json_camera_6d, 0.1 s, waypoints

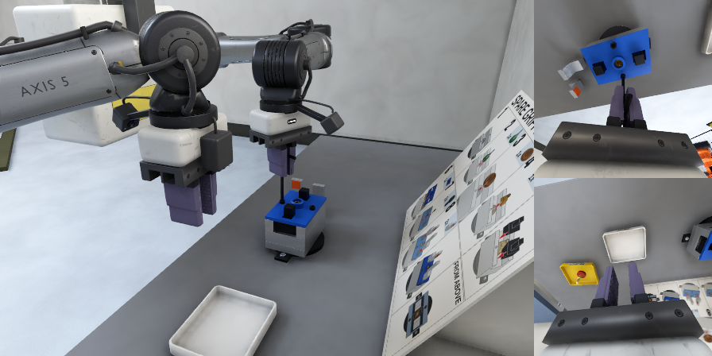R -85 34 437, 1 92 40, 39 -37 84, 19. L 25 -20 660, 2 92 40, -78 26 -56, 5. Base. Camera 390, -2 -92 -40
{"right": {"position": [-0.085, 0.034, 0.437], "rotation": [-0.919, -0.148, 0.366, 0.395, -0.372, 0.840], "gripper": 0.019}, "left": {"position": [0.025, -0.020, 0.660], "rotation": [0.622, 0.298, -0.724, -0.783, 0.263, -0.564], "gripper": 0.005}, "base": [0.000, 0.000, 0.000]}

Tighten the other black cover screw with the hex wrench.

{"right": {"position": [-0.086, 0.034, 0.436], "rotation": [-0.915, -0.152, 0.373, 0.403, -0.372, 0.836], "gripper": 0.019}, "left": {"position": [0.024, -0.024, 0.656], "rotation": [0.987, 0.046, -0.152, -0.158, 0.402, -0.902], "gripper": 0.000}, "base": [0.000, 0.000, 0.000]}
